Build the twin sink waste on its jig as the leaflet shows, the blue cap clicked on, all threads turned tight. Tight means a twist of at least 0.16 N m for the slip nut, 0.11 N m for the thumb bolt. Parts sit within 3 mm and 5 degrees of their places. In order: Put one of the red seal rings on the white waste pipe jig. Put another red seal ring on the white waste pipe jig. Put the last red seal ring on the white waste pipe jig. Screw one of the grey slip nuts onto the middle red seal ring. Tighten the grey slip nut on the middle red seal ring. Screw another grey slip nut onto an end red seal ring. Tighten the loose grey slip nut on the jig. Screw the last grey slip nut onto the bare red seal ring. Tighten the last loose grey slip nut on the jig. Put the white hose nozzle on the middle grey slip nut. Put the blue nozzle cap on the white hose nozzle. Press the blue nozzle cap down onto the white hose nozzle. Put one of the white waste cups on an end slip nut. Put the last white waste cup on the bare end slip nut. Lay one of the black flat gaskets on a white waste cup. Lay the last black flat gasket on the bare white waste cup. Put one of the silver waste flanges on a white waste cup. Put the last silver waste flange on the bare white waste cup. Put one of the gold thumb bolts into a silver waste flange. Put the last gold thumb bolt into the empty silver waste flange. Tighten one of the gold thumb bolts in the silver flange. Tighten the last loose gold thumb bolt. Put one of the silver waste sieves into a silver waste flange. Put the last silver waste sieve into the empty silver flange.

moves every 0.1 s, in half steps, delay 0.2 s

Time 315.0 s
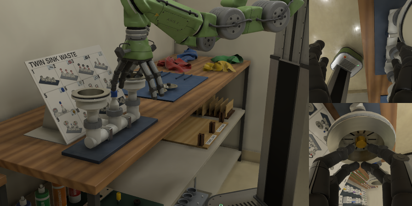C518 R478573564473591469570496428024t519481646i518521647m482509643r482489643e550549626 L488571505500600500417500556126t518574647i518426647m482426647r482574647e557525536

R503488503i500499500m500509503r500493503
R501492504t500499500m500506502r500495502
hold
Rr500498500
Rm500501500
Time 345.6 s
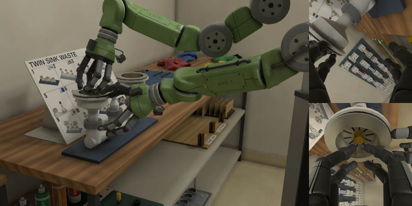C518 R452571508474588461583500445013t519486646i518514646m482514646r482486646e541534516 L469583490412538528499559419113t518559647i518430644m482441646r482558647e580528430

R509498495501384502500 L522500518468512520500i500504501
R510496497502382499500 L528504517468512520500i500500499
R510494499502382499500 L527506519468512520500i500498499
R513498502500382500500e448442495 L521500523469510522500e496500516
R511500503500382500500e428432476 L520502523471508521500
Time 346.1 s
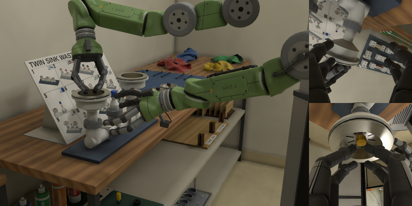C518 R454571507518588457593500538013t519486646i518514646m482514646r482486646e521521519 L474586495409531528483533407101t518559647i518442647m482441646r482558647e582531431

R507500504500382500500e437434465 L518502526470510519500
R506498505500388500500e459456460 L515500523474508518500
R507502504500404500500e482486462 L512502513481506514500
R505498503501422502500 L509498508490504507500
R504500501501444502500e501500477 L507498502
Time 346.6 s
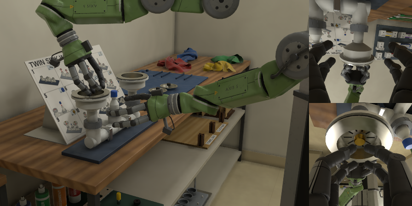C518 R457571510547588497505500600013t519486646i518514646m482514646r482486646e504503510 L478587502406521528471502404102t518559647i518441647m482441646r482558647e581533435

R504502501500464500500
R502502501500484500500
hold
hold
hold
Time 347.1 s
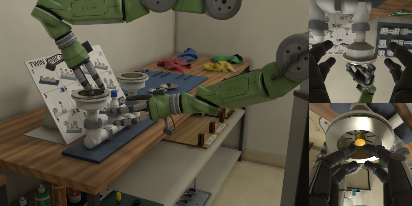C518 R457572511545588511475500597013t519486646i518514646m482514646r482486646e504503507 L479586502407521529471500404102t518559647i518441647m482441646r482558647e581533435

hold
hold
R503496497 L503498497
hold
L501498498
hold
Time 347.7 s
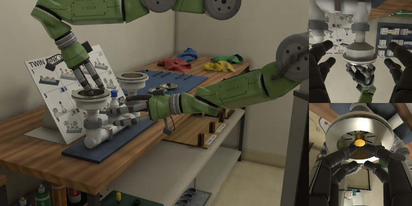C518 R457572511545588511475500597013t519486646i518514646m482514646r482486646e504503507 L479586502407521529471500404102t518559647i518441647m482441646r482558647e581533435

R504498499
hold
R504502499
R504508499
R504510499
R504508499t500501500i500499500m500499500r500501500
R504504499t500504500i500496500m500495500r500505500
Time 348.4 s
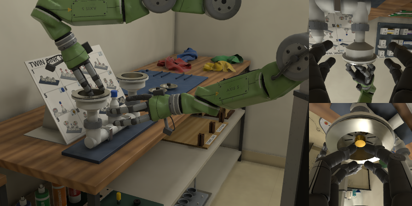C518 R457573511546588511475500597013t519486646i518514646m482514646r482486646e504504507 L479586502407521529471500404102t518559647i518441647m482441646r482558647e581533435

Rt500499500i500501500
Rt500499500m500495500r500505500
Ri500501500m500495500r500505500
Rm500495500r500505500
Rt500502499i500497499m500496498r500504498
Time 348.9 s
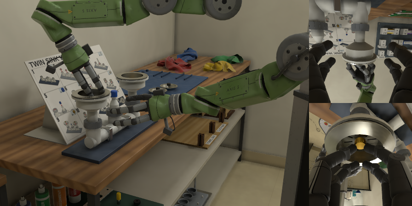C518 R457574511545588511475500597013t518486646i518514646m482509647r482491647e505505507 L479586502407521529471500404102t518559647i518441647m482441646r482558647e581533435

Rt500506498i500492497m500493496r500507496
Rt500506498i500492497m500492496r500508496
R503500497500506500500r500507497
R503500497500516500500t500505499i500492498m500492497r500508497
R503502497500536500500t500505499i500491497m500491496r500509496
R503502495500558500500t500506498i500489496m500489495r500511495
